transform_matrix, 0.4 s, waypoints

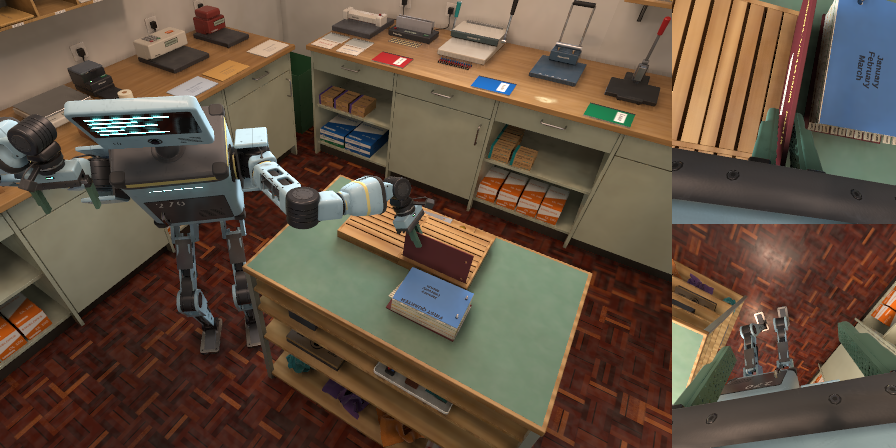R 382 -202 434, 0 0 -100, 0 -100 0, 110. L 362 756 129, 33 37 -87, 74 -67 -1, 13. Base. Camera 1313 334 1166, -72 11 -69, 15 99 0
right matrix: 1.000 0.000 -0.001 0.382 0.000 -1.000 0.000 -0.202 -0.001 0.000 -1.000 0.434; gripper: 0.110
left matrix: 0.584 0.741 0.330 0.362 0.640 -0.671 0.375 0.756 0.500 -0.008 -0.866 0.129; gripper: 0.013
base: 0.000 0.000 0.000

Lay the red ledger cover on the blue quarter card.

left matrix: 0.585 0.741 0.330 0.362 0.640 -0.671 0.374 0.756 0.499 -0.008 -0.867 0.138; gripper: 0.000
